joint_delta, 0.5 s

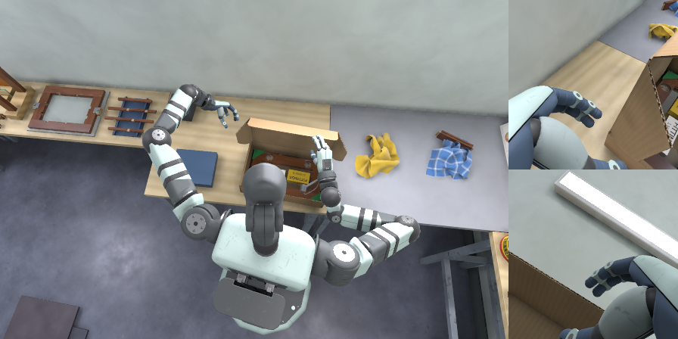R joints 61 49 77 139 -68 37 -143, 474 -59 350, 75 49 -45, 50 3 87, 50, tips 13 8 104, 20 70 105, 6 71 105, -8 33 56. L joints 112 51 53 67 45 -54 -56, 532 295 266, -47 -55 -69, -88 34 33, 50, tips 12 -8 104, 20 -70 105, 5 -70 105, -8 -33 56. Torso joints 777. Base. Camera -83 -48 1397, 36 15 -92, 29 -95 -4

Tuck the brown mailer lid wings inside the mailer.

R550542491505563490566501t500500500i500500500m500500500r500500500 L500500500501500501500501t500500500m500500500r500500500 B500500500
